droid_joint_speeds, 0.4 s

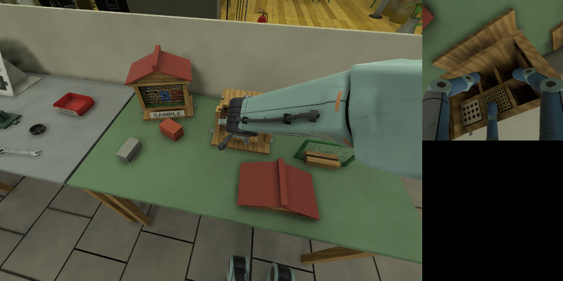R joints -31 8 116 -70 26 60, 495 206 143, 64 0 -77, 67 49 56, 65, tips 0 -32 146, 39 23 146, -39 22 147. Torso joints 157. Base. Camera 56 224 600, 61 12 -79, 19 -98 0

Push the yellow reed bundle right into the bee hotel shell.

[0.01, 0.01, -0.02, 0.01, 0.00, -0.02, 0.53, 0.000, 0.000, 0.000, 0.000, 0.000, 0.000, -0.004, 0.008, 0.000, 0.000, 0.000, 0.000, 0.000]
